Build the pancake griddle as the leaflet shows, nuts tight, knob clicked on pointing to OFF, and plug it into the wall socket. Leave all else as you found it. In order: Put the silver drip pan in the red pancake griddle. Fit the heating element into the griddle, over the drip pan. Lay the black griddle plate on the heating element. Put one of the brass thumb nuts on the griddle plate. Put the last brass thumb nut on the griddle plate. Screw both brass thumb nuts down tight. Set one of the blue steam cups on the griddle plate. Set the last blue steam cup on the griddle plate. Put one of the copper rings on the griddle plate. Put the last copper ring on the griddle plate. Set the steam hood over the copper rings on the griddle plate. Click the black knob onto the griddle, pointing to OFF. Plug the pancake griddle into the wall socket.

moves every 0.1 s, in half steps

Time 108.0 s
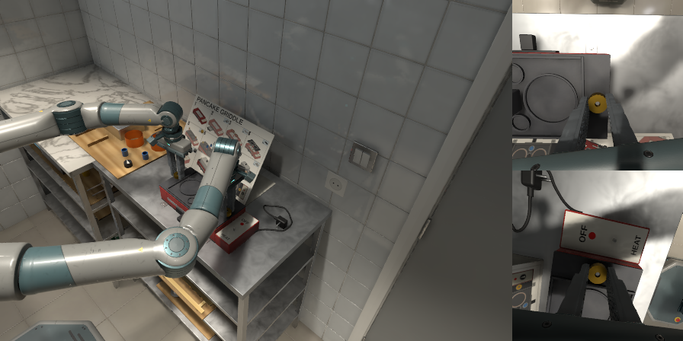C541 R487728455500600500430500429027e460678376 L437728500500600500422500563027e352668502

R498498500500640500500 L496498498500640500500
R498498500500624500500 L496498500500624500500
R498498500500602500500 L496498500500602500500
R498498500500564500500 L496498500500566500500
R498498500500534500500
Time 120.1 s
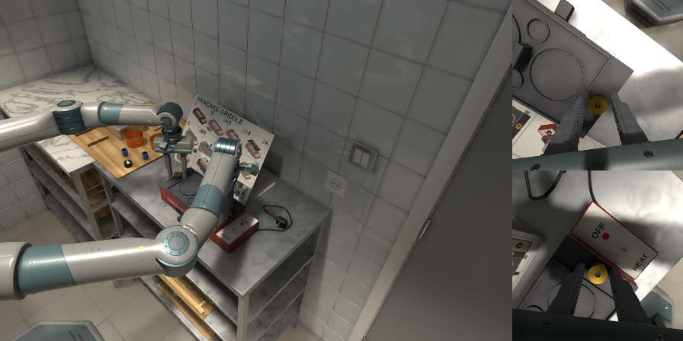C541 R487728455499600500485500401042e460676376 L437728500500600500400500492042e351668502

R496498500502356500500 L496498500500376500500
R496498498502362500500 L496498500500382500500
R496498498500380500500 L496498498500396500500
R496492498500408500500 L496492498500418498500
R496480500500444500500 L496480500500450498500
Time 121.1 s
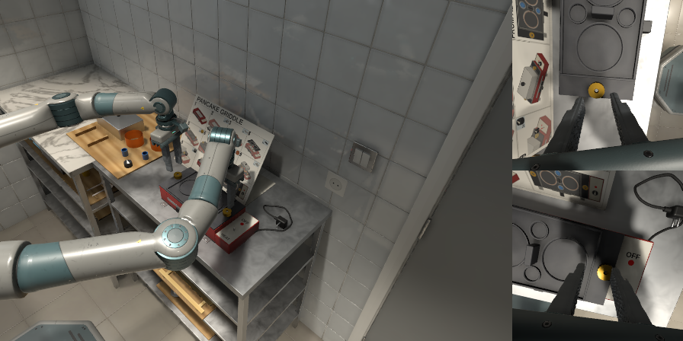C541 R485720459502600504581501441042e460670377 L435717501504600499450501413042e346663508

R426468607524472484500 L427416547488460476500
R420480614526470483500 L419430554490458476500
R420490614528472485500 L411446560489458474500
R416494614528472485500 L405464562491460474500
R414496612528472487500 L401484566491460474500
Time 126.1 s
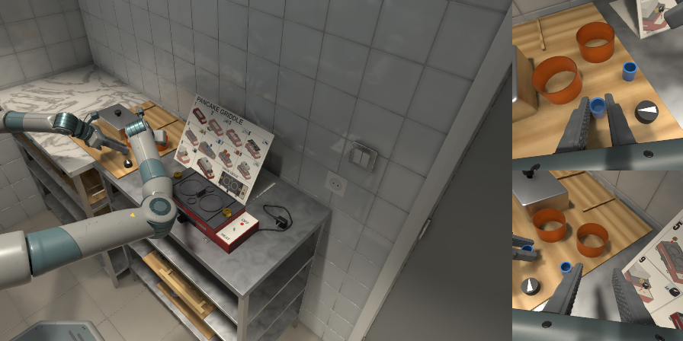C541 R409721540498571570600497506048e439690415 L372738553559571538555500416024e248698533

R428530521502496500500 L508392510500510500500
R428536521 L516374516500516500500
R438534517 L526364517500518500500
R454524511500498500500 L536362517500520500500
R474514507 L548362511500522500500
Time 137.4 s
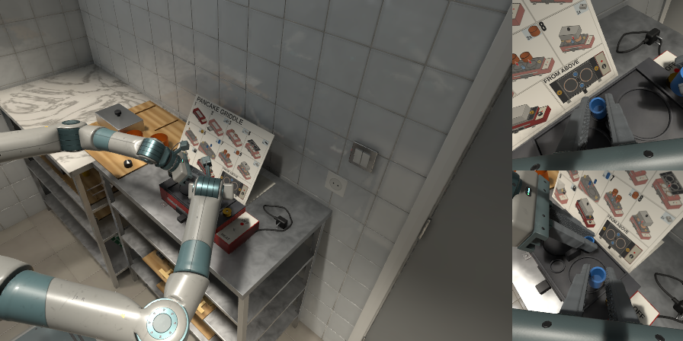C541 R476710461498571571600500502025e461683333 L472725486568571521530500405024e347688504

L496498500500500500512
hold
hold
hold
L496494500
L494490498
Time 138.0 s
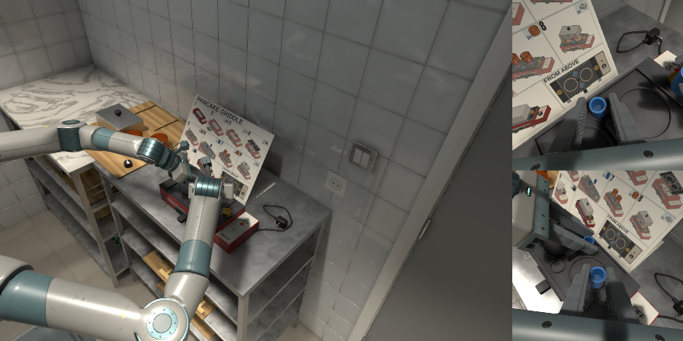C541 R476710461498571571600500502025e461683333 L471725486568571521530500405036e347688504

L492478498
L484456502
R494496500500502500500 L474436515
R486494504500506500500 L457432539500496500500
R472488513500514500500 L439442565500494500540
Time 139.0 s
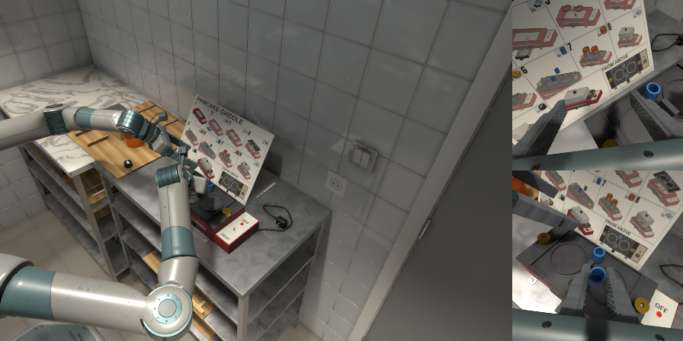C541 R463709468519571568596500473025e462683340 L449711511566570527537500407102e329683521

R439534527500544500500 L408510610500488500500
R454550519500536500500 L408514610500488502500
R468558513500524500500 L410516608500490502500e409504544
R482552506 L410516608500490500500
R492540500500506500500 L410520606500488500500
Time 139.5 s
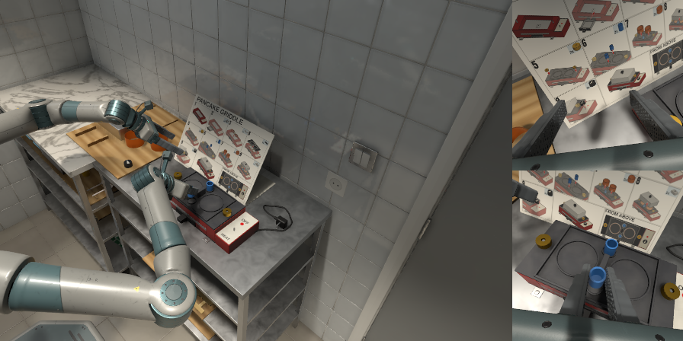C541 R455719472532571562589500454025e461690352 L431715534563571532545500411102e309685531

R496522498 L408522608500488500500
L410520608500488500500
L410518608500490500500
L416516602500490500500
L430514583500492500500
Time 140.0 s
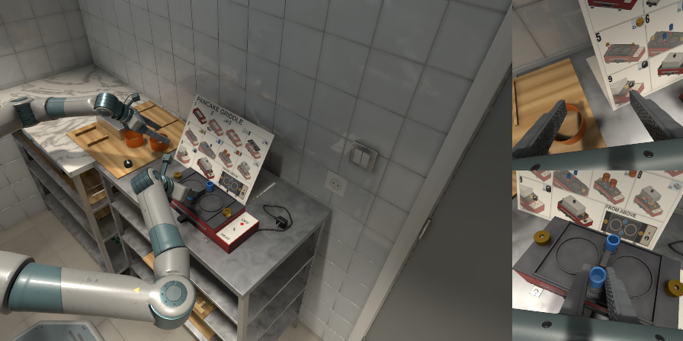C541 R455721472533571562589500453025e461691352 L415719554561571536551500414102e290687536

L447508559500494500500
L469502533
hold
hold
hold
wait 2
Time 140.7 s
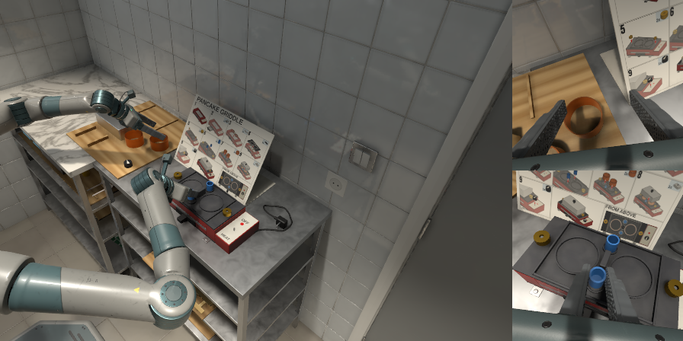C541 R455721472533571562588500453025e461691352 L408720562560571537553500415102e283688537

L500498498
R500498498 L502498496
hold
hold
L498498498
R498498498
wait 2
R498500498
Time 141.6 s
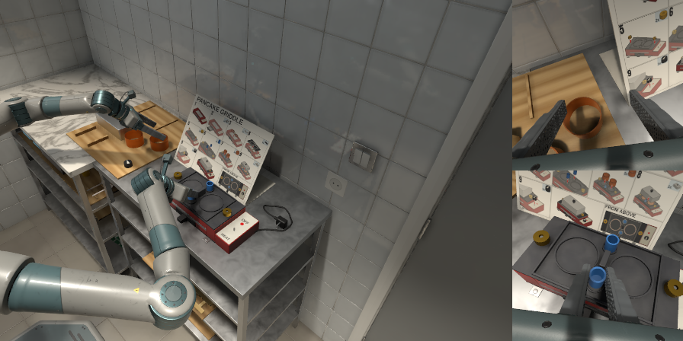C541 R455721472533571562588500453025e461691351 L408720562560571537553500415102e284688537

R498504498
R500510498502500500500
R500514498
R500516498
R498516498
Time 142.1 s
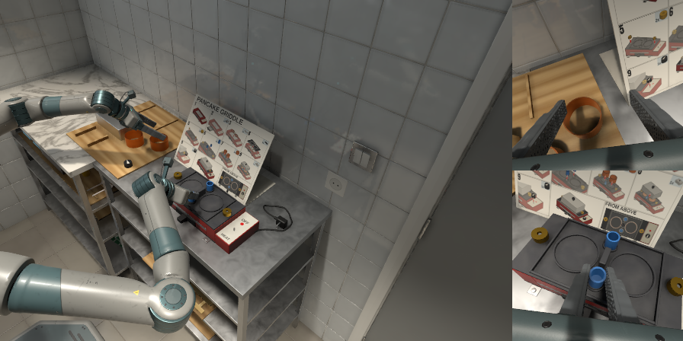C541 R456724471533571563589500453025e460693350 L408720562560571537553500415102e284688537

R498512498
R498510498
hold
hold
hold
R498502498498498500512
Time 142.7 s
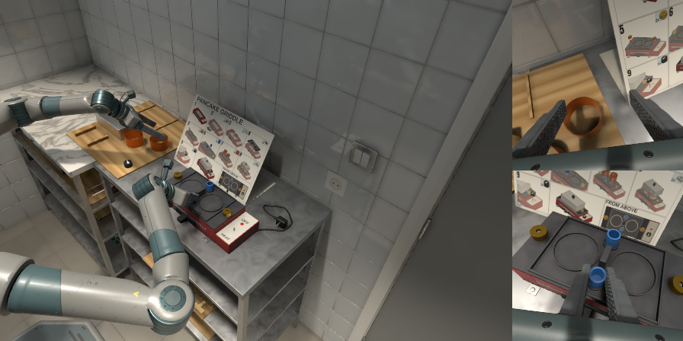C541 R455725471533570563588500453025e460694350 L408720562560571537553500415102e284688537

hold
hold
R498498500
R498496498 L496498500
R498488498 L492500506500498500500
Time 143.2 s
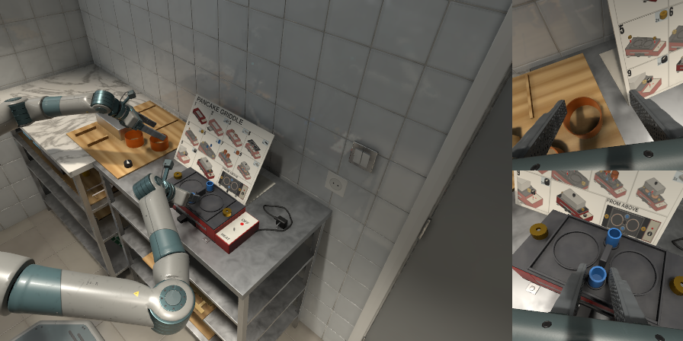C541 R455726471532571563589500454037e460694350 L408720562560571537553500415102e284688537

R496474496e504484504 L486504514e492496502
R488450500502498500500e506474510 L476510524
R476434510502492500500e508466518 L469514533500498500500
R457432537504480498500e505470538 L469514531
R435444567504470498540 L474510525
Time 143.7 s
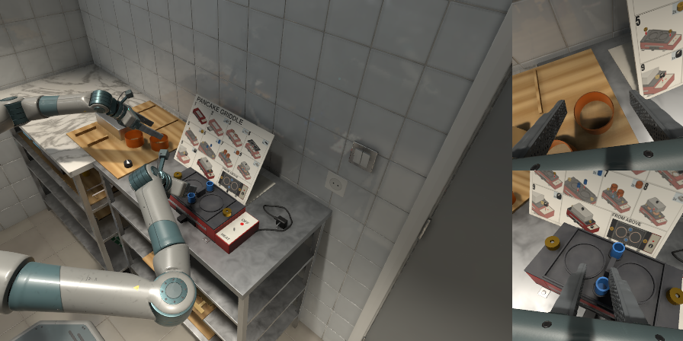C541 R452717473530570565591500458037e461689352 L404722567559571538554500416102e280688538

R418466594506460498540 L484506514
R408486608506454498540
R402504612506452500529e486514588
R402512612508452500500e482516588
R402518612508452500500
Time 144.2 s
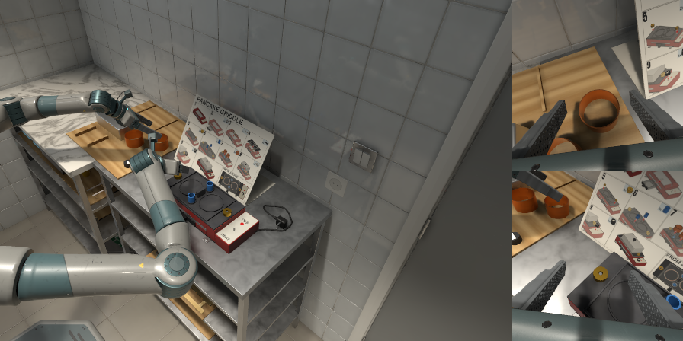C541 R432714497506567574600500491102e459690369 L402724569559571538554500416102e278688538

R402522610508452500500
R402524608508452500500
R406522602508454502500
R424518584508462502500
R443510559506472502500
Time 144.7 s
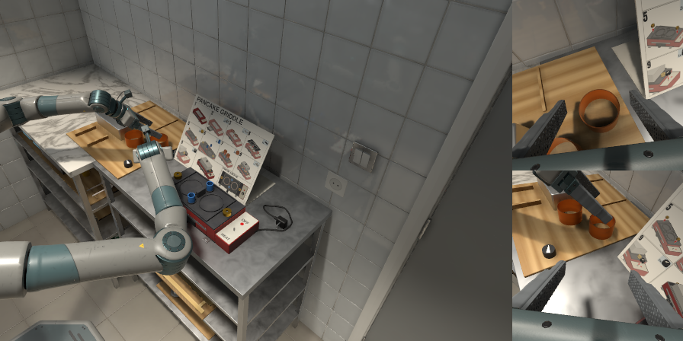C541 R414719519481564575597501524102e453694388 L402724569559571538554500416102e278688538

R469504533504484500500
hold
hold
hold
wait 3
R500500496
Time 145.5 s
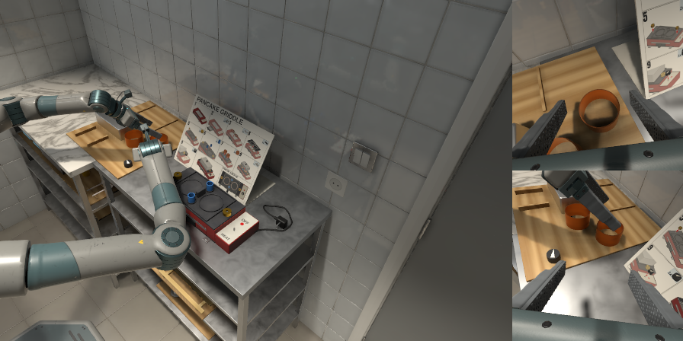C541 R411720522478563575596500528102e451694392 L402724569559571538554500416102e278688538

hold
hold
R500498496
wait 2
L500498498
L502506500
L506518502
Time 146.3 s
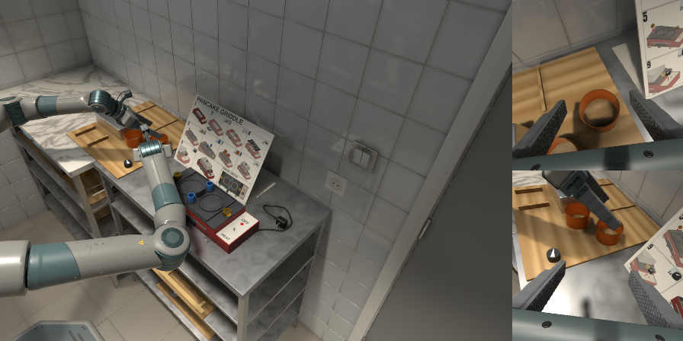C541 R411720521478563575596500528102e451695392 L402724569559571538554500416102e278688538

L510536506502498500500
L514548508
L514552508
L512546508
L508532504
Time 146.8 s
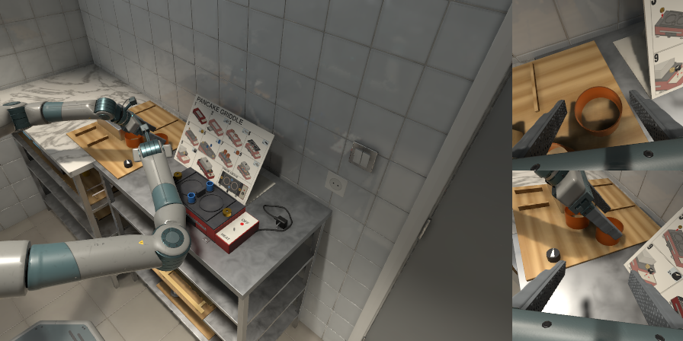C541 R411720521478563575596500528102e451695392 L405733571559571539555500417102e280693537

L504522502
hold
hold
hold
L500498498500500498472
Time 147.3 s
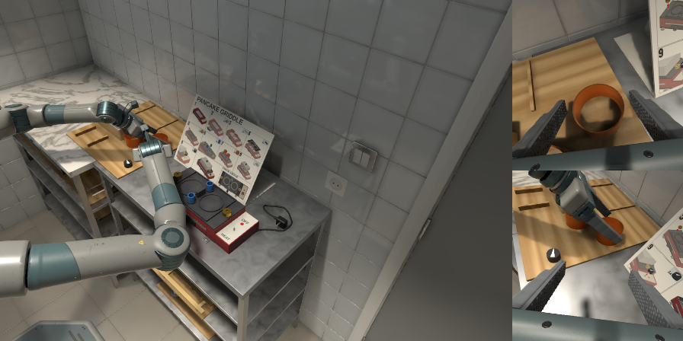C541 R411720521478563575596500528102e451695392 L406736571559571539555500417102e281694536

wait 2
L498498498500500500500
L498496498
L498488498
L500476496
L504450492500504500500
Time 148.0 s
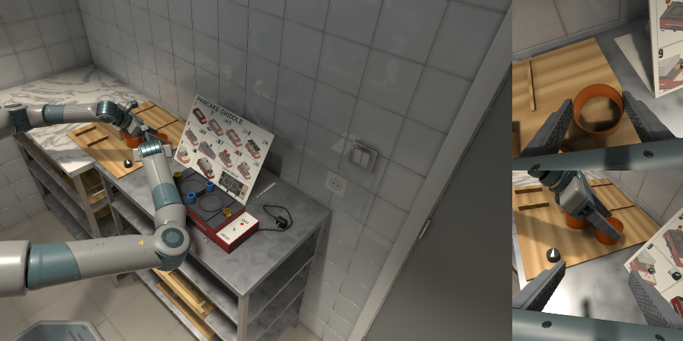C541 R411720522478563575596500528102e451695392 L406735572559570539555500417079e281694536

R496496496 L508422486500508500500
R482492494 L513396472500516500500
R462488493e496494512 L521378456500524500500
R428484493e490496524 L529372443500532500500
R400482494500498500500e483498538 L535370435500536498500
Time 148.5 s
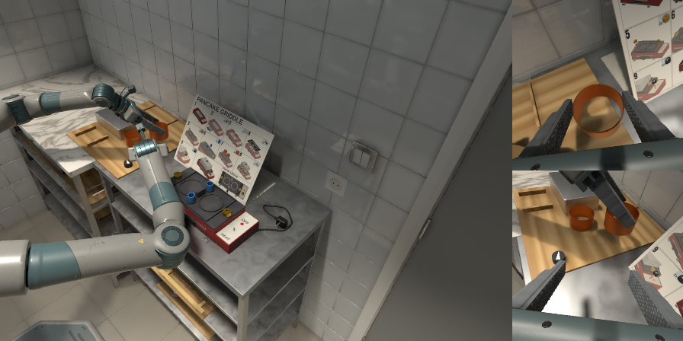C541 R406718521478563575596500528102e451694393 L409715566563571531545500410079e283684538

R380486502e471508555 L539372429500538498500
R374492513e461510569 L541374425500538498500
R377500530e450514581 L540378419500538500500
R383508546e442514587 L544382413500536500500
R397514568500498500500 L548388409500536500500
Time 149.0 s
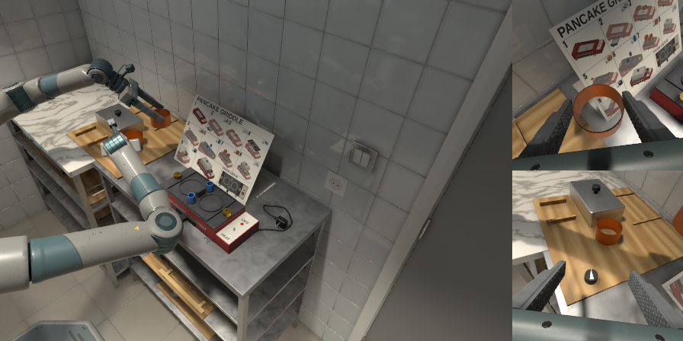C541 R383717524477563574596500529102e443696407 L416693552569571515521499402079e290672538

R416520586 L550394403500536498500
R442520601 L554404397500538498500
R466518613 L556416389500538498500
R490514620 L560436383500538500500
R510512624502498500500 L560458383502534500500
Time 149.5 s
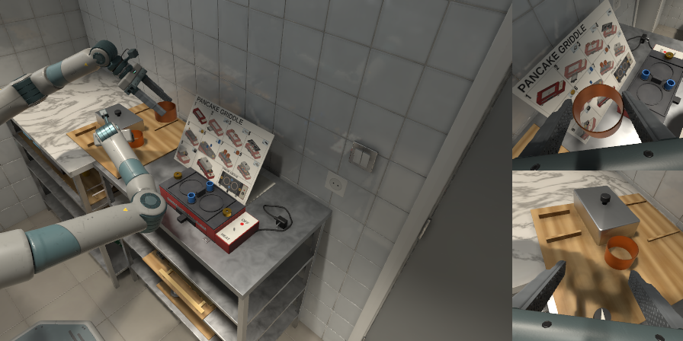C541 R369722544476563574595501530102e428696425 L427673532571570495494499400079e305662534

R526508621 L552480397500528500500
R538506615 L538496421500522498500
R538502595 L521502454
R531500569 L510502478
R521496540
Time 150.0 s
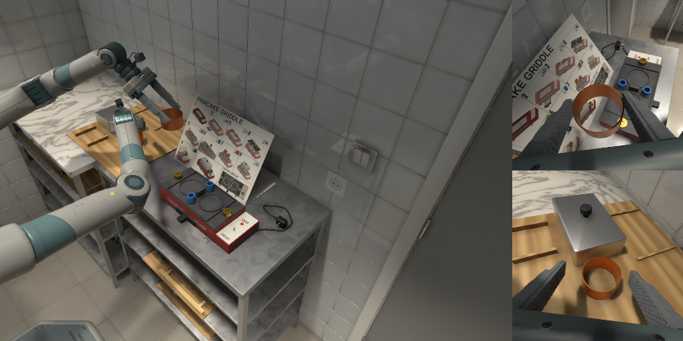C541 R374724568475563573595501531102e414691438 L436670515569570484477499403079e314661530

L500496494
hold
hold
hold
hold
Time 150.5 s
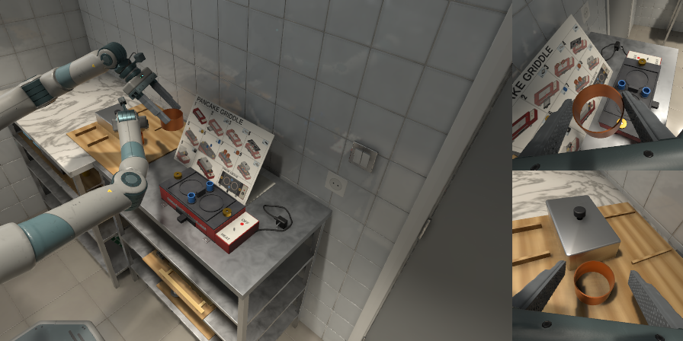C541 R376724572476563574595500531102e412690439 L437670515569570483477499403079e314661530

R496506502
R494516506
R492534512
R492546516500500498500
R492548516
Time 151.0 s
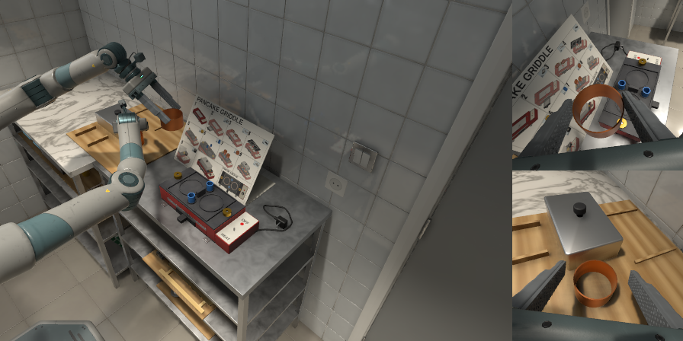C541 R375728574476563574595500531102e408692441 L436670515569570483477499403079e314661530

R492542514
R494530508
R498520502
hold
hold
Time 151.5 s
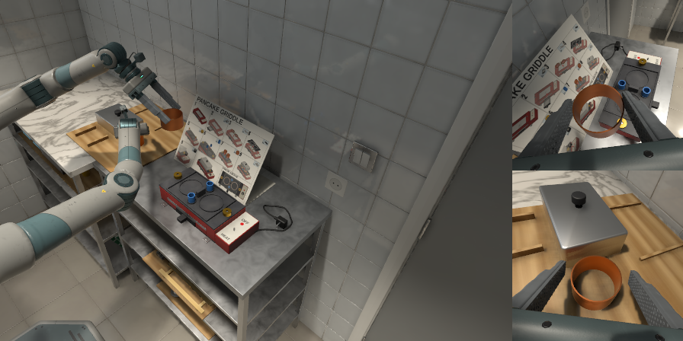C541 R374736577476563574595500531102e404695443 L436670515569570483477499403079e314661530

hold
R498498496500500500472
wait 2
R500496496
hold
R500488496
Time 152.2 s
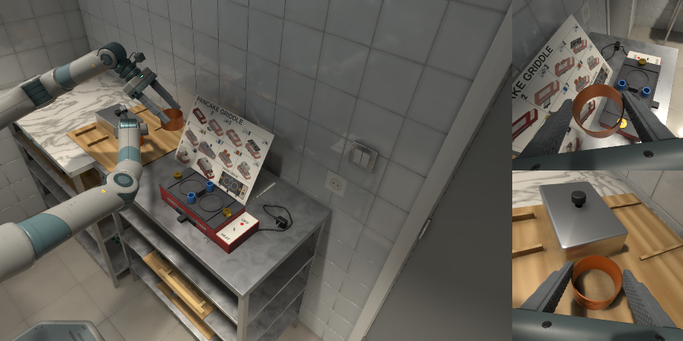C541 R374736577476563574595500531079e404695443 L437670515569570483477499403079e314661530

R500476496
R500450496
R500426494
R502412482502502500500
R507416464502506500500
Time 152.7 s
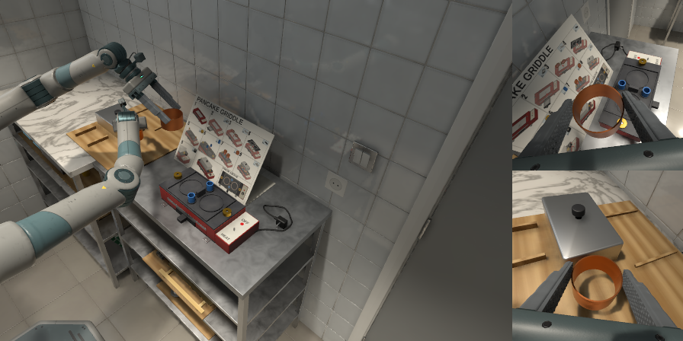C541 R374727577477563574595500531080e406690443 L436670515569570483477499403079e314661530

R515440432502512500500
R526468401500518500500
R534490375500522502500
R541500363500524502500
R547500361500524502500
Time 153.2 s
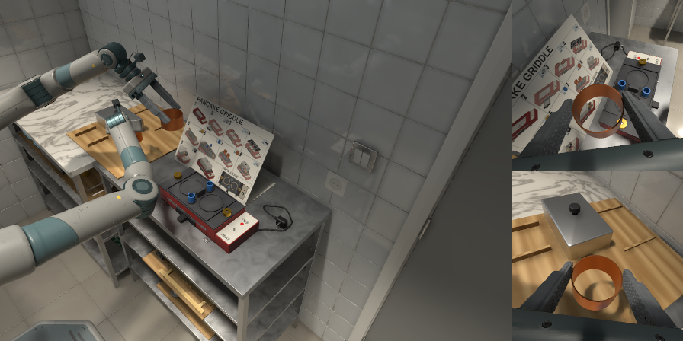C541 R380719558486563577598499518080e425691430 L437670515569570483477499403079e314661530

R553496363500524500500
R559492365498524500500
R567486369498524500500
R575482372498522500500e566504409
R584476378500522500500e564496407
